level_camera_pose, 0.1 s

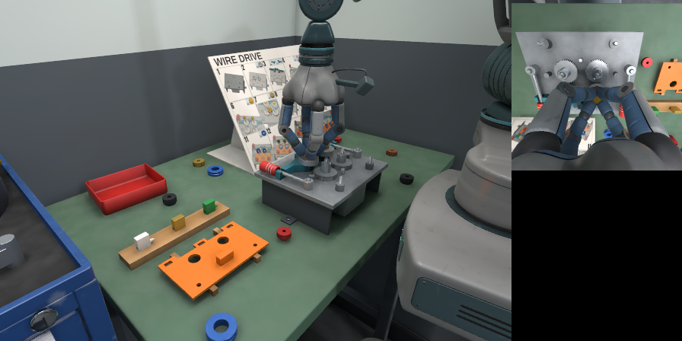R 102 244 574, 0 100 0, -100 0 -3, 10, tips 0 -14 155, 15 0 156, 0 15 156, -15 0 156. Base. Camera 364, -1 45 89, 100 1 0
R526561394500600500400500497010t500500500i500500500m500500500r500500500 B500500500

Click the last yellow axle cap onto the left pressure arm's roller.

R526563394500600500400500497001t500524484i463499471m500463472r537499471
